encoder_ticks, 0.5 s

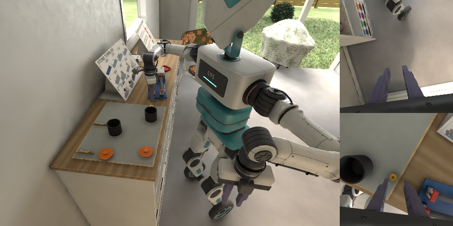R joints 51 74 -47 133 -94 101 67, 321 -306 77, -1 0 -100, -21 -98 1, 38. L joints 98 88 -79 115 -81 108 -96, 340 430 178, 0 0 -100, -82 58 0, 32. Torso joints 371. Base. Camera 640 590 750, -34 -69 -64, -90 43 2
2624,2890,1516,3562,980,3195,2809,38,3165,3046,1154,3360,1124,3272,954,32,371,0,0,2048

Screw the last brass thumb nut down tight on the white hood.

2590,2866,1484,3558,919,3164,2708,38,3165,3046,1154,3360,1125,3272,954,32,371,0,0,2048
